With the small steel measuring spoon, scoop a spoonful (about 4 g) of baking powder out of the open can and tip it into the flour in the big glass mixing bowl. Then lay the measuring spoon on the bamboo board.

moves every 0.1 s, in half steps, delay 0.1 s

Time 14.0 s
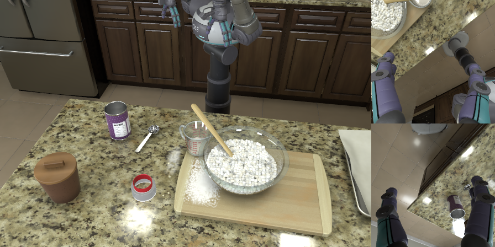C540 R482627549500600500556500417083t500450596i508549597m492549597e486589604 L521612483500600500444500583083t500550596i508451597m492451597e536587534

hold
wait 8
R498500501 L497502500
R496500508 L480514498502496509500t500496500i500504500m500504500
R493500513 L461528492502492519500t500493500i500507500m500507500
R488498517 L439548487500488526500t500490497i500510497m500510497
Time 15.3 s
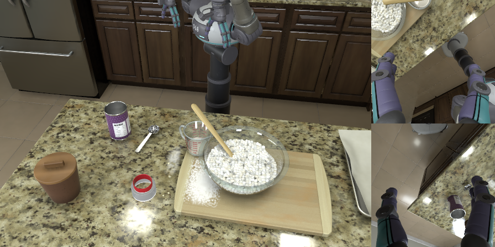C540 R481627550500600500556500417083t500450596i508549597m492549597e486588606 L518615483495600500442497582083t500548596i508453597m492453597e535588533

R486500521 L425566485501486530500t500489493i500510493m500510493
R484500525 L421580486498486527500t500491492i500511491m500511491
R482498526 L425586488497486522500t500492491i500510491m500510491
R481498528 L429592490498488517500t500491493i500510493m500510493
R481500528 L431594490498488514500t500490496i500510496m500510496
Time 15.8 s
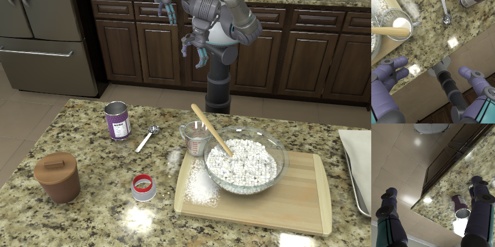C540 R477627557500600500556500417083t500450596i508549597m492549597e483587613 L497635479472596497435483574050t500532587i508471587m492471587e527592532

R481500528 L436596489499488511500t500491498i500510498m500510498
R481500530 L439598490499490508500t500491500i500505500m500505500
R481500530 L440600491498490507500t500494500i500505500m500505500
R481500528 L441600493496490505500t500498500i500504500m500504500
R482498526 L443602491498490504500e454570480
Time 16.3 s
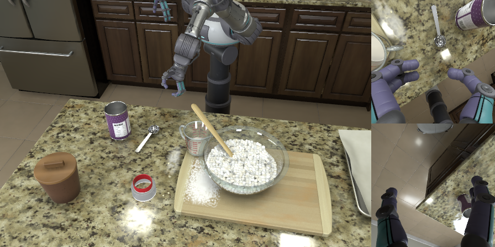C540 R471627564500600500556500417083t500450596i508549597m492549597e480586620 L479663476464593493429478567027t500520584i508481585m492481585e516605525

R482498526 L444602493500490503500t500499500
R484500525 L447598493498490501500
R487500523e483506521 L449592494498492501500t500498499i500503499m500503499
R489500519e479508519 L461572495500494500500t500499500i500501500m500501500
R489500516e484506515 L475548497500494500500t500499500i500501500m500501500
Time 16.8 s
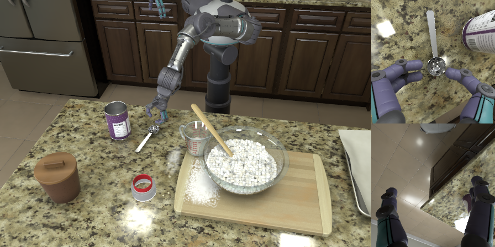C540 R467627571500600500556500417083t500450596i508549597m492549597e477587626 L464690474464593489424477561022t500518584i508485584m492485584e507627520

L489524499t500499500i500499500m500499500
R500498503 Li500499500m500499500
hold
hold
hold
hold
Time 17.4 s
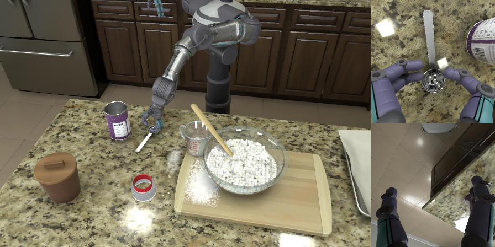C540 R466627573500600500556500417083t500450596i508549597m492549597e476588627 L462694474464592488422477559022t500517584i508484585m492484585e507631519

L500498500
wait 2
L497522500
L493544498
R500500500 L490546497
L492540499
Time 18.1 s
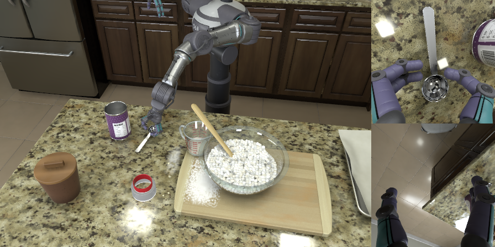C540 R466627573500600500556500417083t500450596i508549597m492549597e476588627 L460702473464593488422477559022t500517584i508484585m492484585e507638518

L492530499
L492524499
L496514498
hold
hold
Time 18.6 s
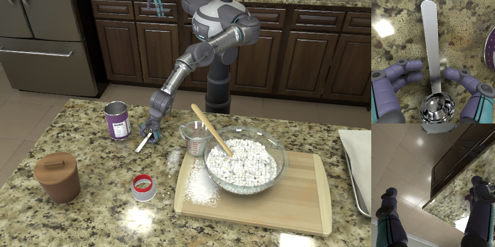C540 R466627573500600500556500417083t500450596i508549597m492549597e476588627 L459707473464592488422477559022t500517584i508484585m492484585e508646516

hold
Lt500496500i500503500m500503500
Lt500495500i500505500m500505500
Lt500495500
Li500505500m500505500
Lt500497500i500505500m500505500
Li500505500m500505500
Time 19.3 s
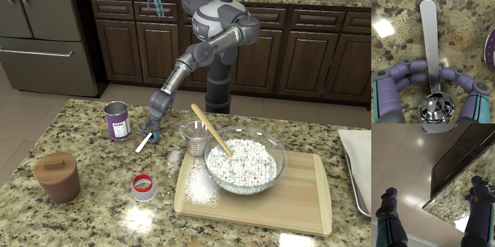C540 R466627573500600500556500417083t500450596i508549597m492549597e476588627 L459707473464592488422477559011t500512584i508489585m492490585e508645516

Lt500502500i500499500m500505500
Li500499499m500505500
Lm500505500
Lt500492496i500506497m500504497
Lt500485491i500512494m500508493
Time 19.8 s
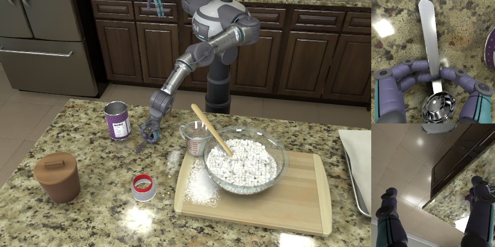C540 R466627573500600500556500417083t500450596i508549597m492549597e476588627 L459707473464592488422477559009t500514584i508490584m492496585e508645516

Lt500482486i500515491m500511490
L500500500t500487490i500512493m500508494
Lt500491495i500508496m500507497
Lt500492496i500508497m500507498
Li500508496
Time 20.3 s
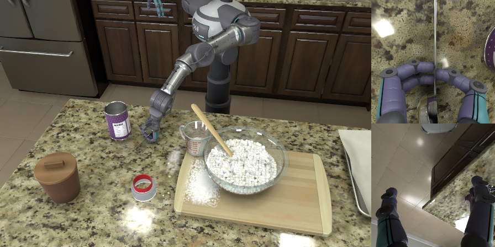C540 R466627573500600500556500417083t500450596i508549597m492549597e476588627 L459707473464593488422477559000t500506582i508496583m492498582e508646516

Lt500491494i500510494m500509496
L505494504500504500500
L514482512500508500500
L531480524500518503500t500489493i500510493m500509495
L552488541501530502500
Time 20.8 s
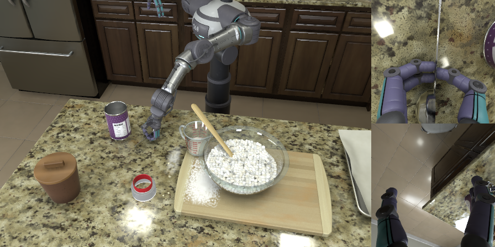C540 R466627573500600500556500417083t500450596i508549597m492549597e476588627 L461705475463592490425477563000t500507583i508497584m492499584e507636518

L565496554500536500500
L570500557499540498500
L570500557499542498500
L570500557502542499500
L566502552502538499500i500509491e546466474
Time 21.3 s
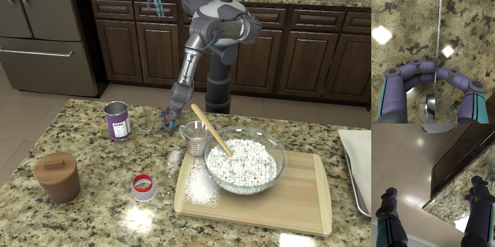C540 R466627573500600500556500417083t500450596i508549597m492549597e476588627 L479704489462592503452477585000t500507584i508497584m492499585e517618512

L560504547500534500500e543478477
L544508537500526500500
L523514520500514500500
L511514507502506499500
L504508502
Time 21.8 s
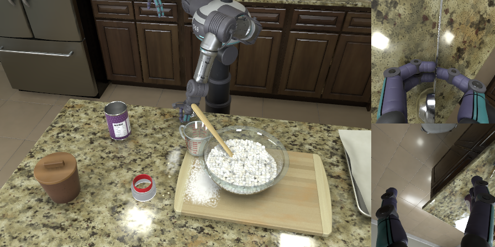C540 R466627573500600500556500417083t500450596i508549597m492549597e476588627 L490706499463592512473477594000t500507584i508497583m492499585e525616507

L500502500500500500500
hold
hold
hold
hold
L500502500
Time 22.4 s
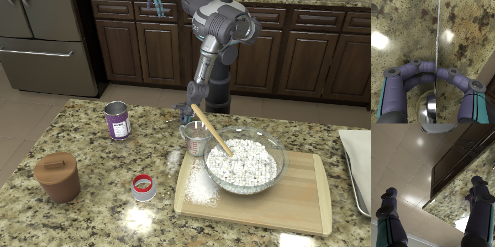C540 R466627573500600500556500417083t500450596i508549597m492549597e476588627 L491707499464592512473477594000t500507584i508497583m492499584e525616507

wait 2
Li500510491m500508496
hold
Lt500491494i500508493m500506497
Lt500497498i500503498m500502499
Lt500501500i500499500m500500499
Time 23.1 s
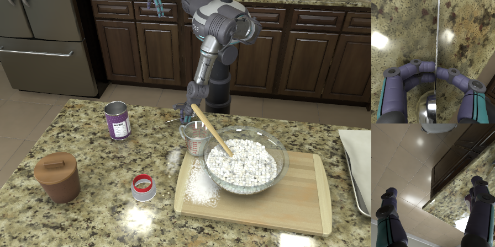C540 R466627573500600500556500417083t500450596i508549597m492549597e476588627 L491707499464592512473477594000t500507584i508497583m492499584e525617507

Lm500499500
L498500501t500501500i500499500
Lt500501500i500499500m500499500
Lt500503500i500497500m500497500
Lt500507500i500493500m500491499
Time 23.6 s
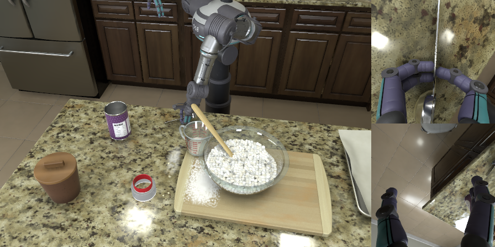C540 R466627573500600500556500417083t500450596i508549597m492549597e476588627 L490707499464592512473477594002t500509584i508495584m492497584e525617507

Li500493501m500490500
Lt500503500i500494501
Lm500496501
Lt500499499
L500500500
L492500496501500489500t500499500
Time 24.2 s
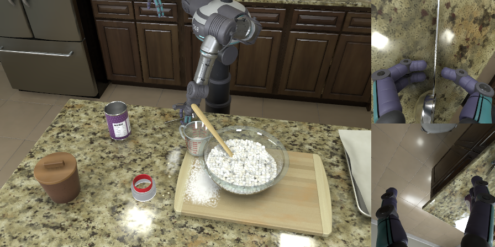C540 R466627573500600500556500417083t500450596i508549597m492549597e476588627 L490707499464592512473477594015t500514584i508488585m492487585e525617507

L484500492502502476500
L477500493503502468500
L474502492503502465500
L474502492502504463500
L474500492500504464500
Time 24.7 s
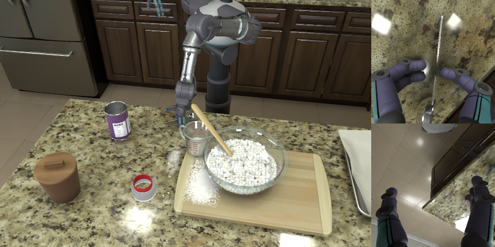C540 R466627573500600500556500417083t500450596i508549597m492549597e476588627 L485708497489598515470482594014t500513584i508487585m492487585e506625523

L472500494500504464500
L474502492501504466500
L477502493499504470500
L482500494499504476500
L490498497500502487500
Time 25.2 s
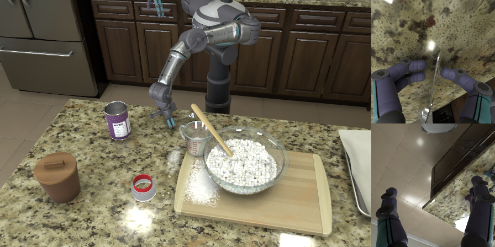C540 R466627573500600500556500417083t500450596i508549597m492549597e476588627 L479708495521597515470492595014t500513584i508487585m492487585e503641524

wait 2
L500500500
hold
Lt500497500i500503500m500504500
Lt500495500i500505500m500505500
Li500505500m500505500
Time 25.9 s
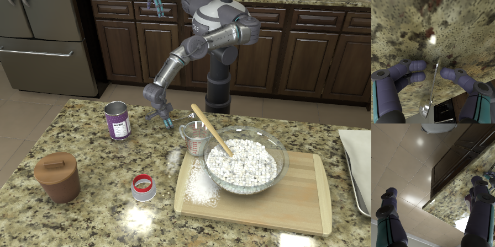C540 R466627573500600500556500417083t500450596i508549597m492549597e476588627 L478708495524596515470493595012t500512584i508489585m492489585e503643524

Lt500496500i500505500m500505500
Lt500497500i500505500m500505500
Lt500497500i500505500m500505500
Lt500496500i500505500m500505500
Lt500498498i500502498m500503498
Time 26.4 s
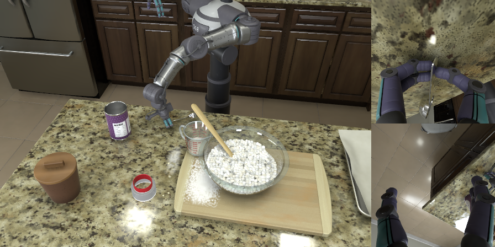C540 R466627573500600500556500417083t500450596i508549597m492549597e476588627 L478708495524596515470493595000t500507585i508496585m492495585e503643524

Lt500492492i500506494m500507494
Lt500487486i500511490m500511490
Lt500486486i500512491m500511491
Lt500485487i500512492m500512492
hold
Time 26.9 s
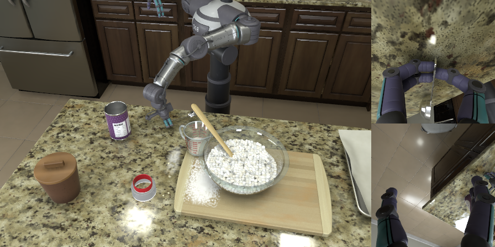C540 R466627573500600500556500417083t500450596i508549597m492549597e476588627 L478708495524596515470493595000t500506583i508497584m492497584e503643524

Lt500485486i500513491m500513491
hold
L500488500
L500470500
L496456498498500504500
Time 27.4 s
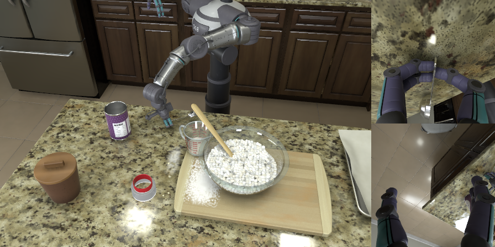C540 R466627573500600500556500417083t500450596i508549597m492549597e476588627 L478706495524596515470493595000t500506584i508497584m492497585e503640524

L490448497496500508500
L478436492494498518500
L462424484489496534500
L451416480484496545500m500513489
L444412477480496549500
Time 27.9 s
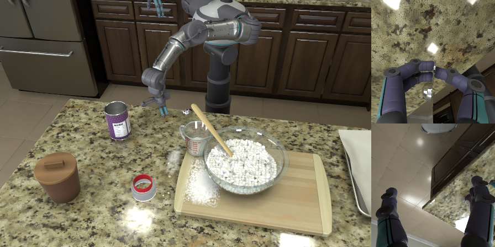C540 R466627573500600500556500417083t500450596i508549597m492549597e476588627 L471689492504600508469494595000t500505584i508497585m492497585e504624528

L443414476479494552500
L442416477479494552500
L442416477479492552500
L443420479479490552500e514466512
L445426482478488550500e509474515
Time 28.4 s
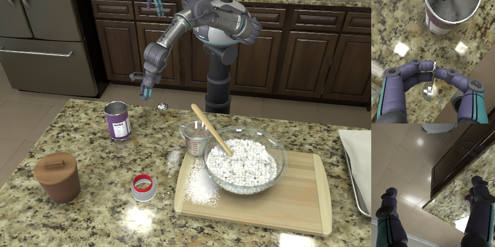C540 R466627573500600500556500417083t500450596i508549597m492549597e476588627 L454665485457589487466497594000t500505584i508497585m492497585e509610531

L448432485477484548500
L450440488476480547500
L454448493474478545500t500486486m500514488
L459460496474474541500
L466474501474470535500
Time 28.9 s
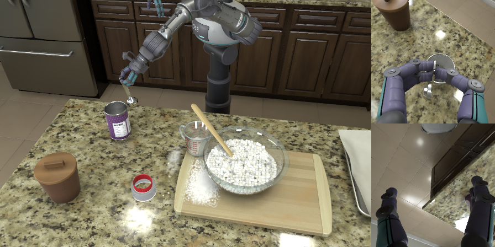C540 R466627573500600500556500417083t500450596i508549597m492549597e476588627 L440648481428556459450499587000t500505584i508497585m492497585e511606533

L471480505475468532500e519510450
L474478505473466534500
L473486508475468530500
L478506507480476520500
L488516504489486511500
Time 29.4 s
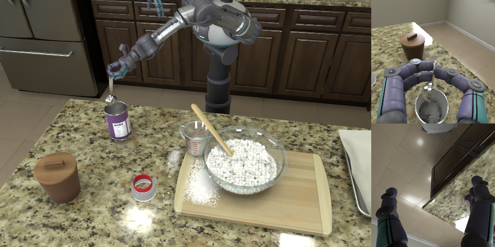C540 R466627573500600500556500417083t500450596i508549597m492549597e476588627 L432643482433522429427500569000t500505584i508497585m492497585e509612529

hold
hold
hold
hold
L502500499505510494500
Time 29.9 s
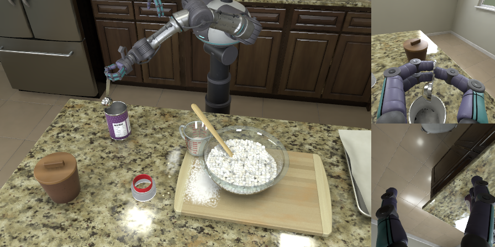C540 R466627573500600500556500417083t500450596i508549597m492549597e476588627 L431645483435518426425500566000t500505584i508497585m492497585e507614529

L502498499513520487500
L502498499518524481500
L502500499518526478500
L503510498516524482500
L505526496512518486500
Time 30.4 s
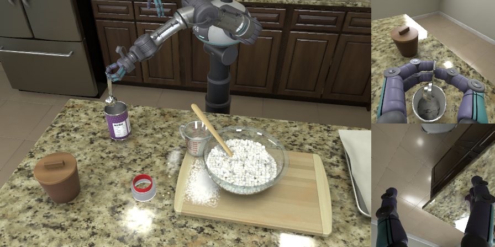C540 R466627573500600500556500417083t500450596i508549597m492549597e476588627 L432646482426539445440500580000t500505584i508497585m492497585e511610526

L507548492505510491500
L507562492
L507562492
L504558495
L503556498497500500500
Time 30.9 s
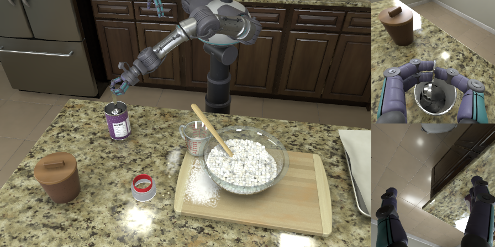C540 R466627573500600500556500417083t500450596i508549597m492549597e476588627 L433662481425543449444500583000t500505584i508497585m492497585e512618518

L502552499t500486487m500514487
L500542500
L500528503499500498500
L500520503
L496518505
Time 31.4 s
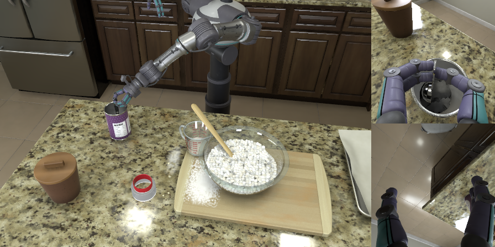C540 R466627573500600500556500417083t500450596i508549597m492549597e476588627 L433672481426543449444502583000t500505584i508497585m492497585e511626515

L495512509
L491506515501500502500
L489502516504500502500
L489498516506500505500
L493494513512500509500
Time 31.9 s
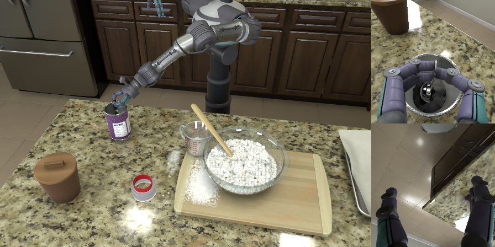C540 R466627573500600500556500417083t500450596i508549597m492549597e476588627 L431674484425543450444499583000t500505584i508497585m492497585e510628517

L496492508517500512500
L502488499521500514500
L507486489521500514500
L511486484521500514500
L514486482521500514500
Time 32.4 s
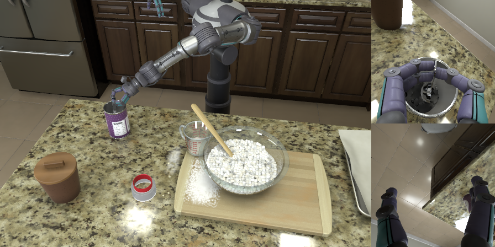C540 R466627573500600500556500417083t500450596i508549597m492549597e476588627 L431671483420542458445477581000t500505584i508497585m492497585e514628511

L514482479521500514500
L516480478521500514500
L516478478519500515500
L517474476522500516500
L518464474526500518500
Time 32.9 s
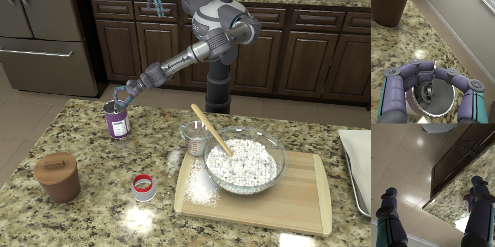C540 R466627573500600500556500417083t500450596i508549597m492549597e476588627 L435666477414538466450454573000t500505584i508497585m492497585e523629504

L519456472528500519500
L521460471530500522500
L521470471533500523500
L521482471533500523500
L518492474532500521500
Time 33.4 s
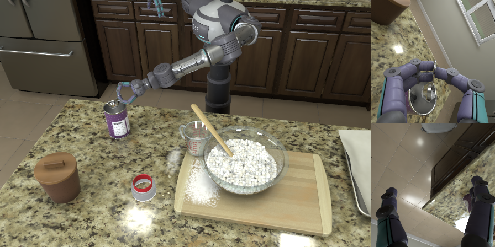C540 R466627573500600500556500417083t500450596i508549597m492549597e476588627 L441657469407528476463425555000t500505584i508497585m492497585e531631499

L516496478528500519500
L512498483522500516500
L505498491515500509500
Lt500486488m500514486
L501500502
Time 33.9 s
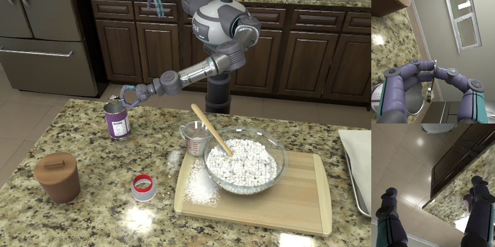C540 R466627573500600500556500417083t500450596i508549597m492549597e476588627 L443656465404521480472413541000t500505584i508497585m492497585e534635497

hold
L500500500
hold
hold
L495494509488500491500
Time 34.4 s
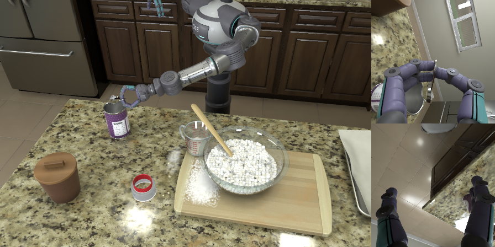C540 R466627573500600500556500417083t500450596i508549597m492549597e476588627 L443656465404522480472413541000t500506584i508497585m492497585e534636497

L488488520475500484500
L484486525470500481500
L482486526467500477500
L482484526467500477500
L482484526467500477500
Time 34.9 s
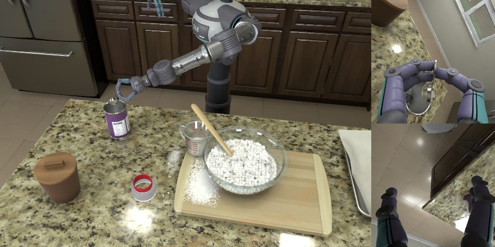C540 R466627573500600500556500417083t500450596i508549597m492549597e476588627 L439653472409533473458435563000t500506584i508497585m492497585e528624502

L482484526466500476500
L482484526466500476500
L482484526467500477500
L482486526467500477500
L482486526464500477500
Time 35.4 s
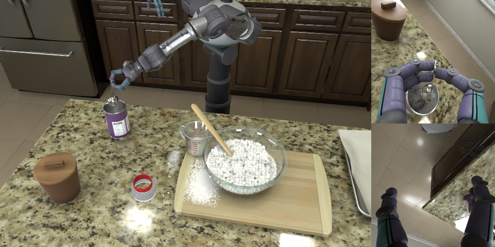C540 R466627573500600500556500417083t500450596i508549597m492549597e476588627 L434649479418541461447469579000t500506584i508497585m492497585e517612517

L483486524466500479500
L486496521468500479500
L489514519472500481500
L496538505484500489500
L504558495
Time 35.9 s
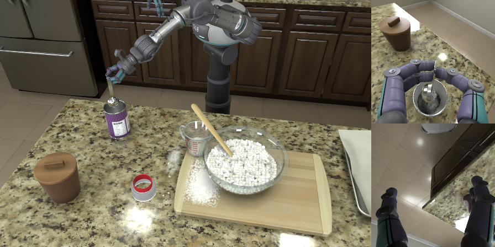C540 R466627573500600500556500417083t500450596i508549597m492549597e476588627 L431651483425543450444500583000t500506584i508497585m492497585e507613531

L507566492
L505564494499500498500
L505560496
L503554498
L502542499499500498500
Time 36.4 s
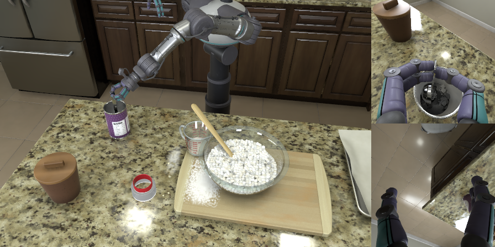C540 R466627573500600500556500417083t500450596i508549597m492549597e476588627 L432668482425543449444501583000t500506584i508497585m492497585e507621523

L500530503
L498522504497500500500
L498518504
L496514508
L493508513503500500500
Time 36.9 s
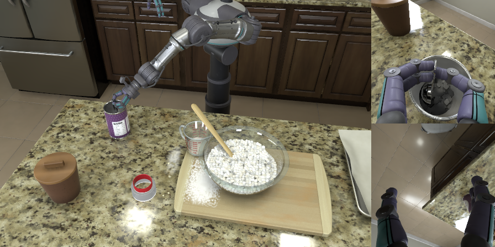C540 R466627573500600500556500417083t500450596i508549597m492549597e476588627 L431675483426543448444503583000t500506584i508497585m492497585e506626523

L489504516504500502500
L489500516505500504500
L491494515511500507500
L493490511516500511500
L498490501520500512500
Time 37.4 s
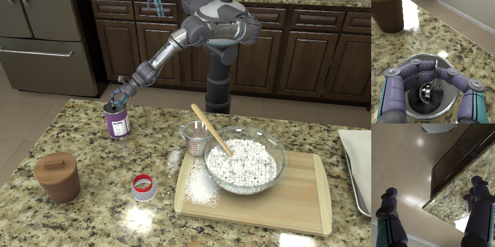C540 R466627573500600500556500417083t500450596i508549597m492549597e476588627 L429674487424543452444493583000t500506584i508497585m492497585e506626524

L505488494521500514500
L512484486521500514500
L514482482521500514500
L512482480522500516500
L514482479522500516500
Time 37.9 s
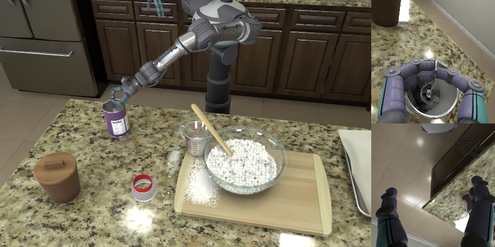C540 R466627573500600500556500417083t500450596i508549597m492549597e476588627 L431670483418541461447469579000t500506584i508497585m492497585e513626513

L516480478521500514500
L516474478522500516500
L518462474525500519500
L521454471529500521500
L522458470532500521500
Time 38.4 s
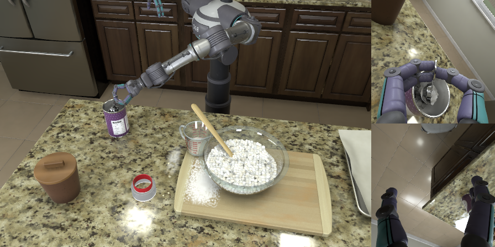C540 R466627573500600500556500417083t500450596i508549597m492549597e476588627 L436662476412535470454443568000t500506584i508497585m492497585e524627504

L521468471533500523500
L519480472533500523500
L518490474533500523500
L516494478529500521500
L512496483522500516500
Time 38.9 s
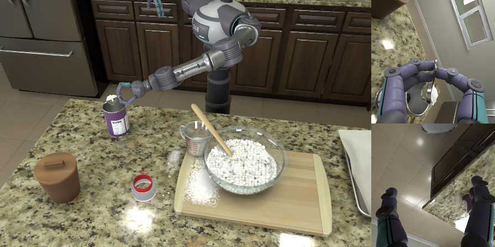C540 R466627573500600500556500417083t500450596i508549597m492549597e476588627 L441656469405524479469417546000t500506584i508497585m492497585e532635498

L507498489515500509500
hold
hold
hold
hold
